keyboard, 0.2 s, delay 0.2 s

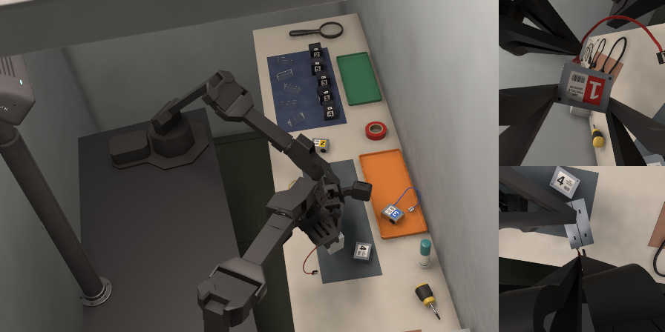R -20 1288 935, 6 100 2, 49 -1 -87, 1. L 24 1313 965, 12 9 -99, -7 99 8, 49. Camera 1449, -10 73 68, 99 14 0

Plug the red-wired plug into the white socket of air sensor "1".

R> x1 L> x10
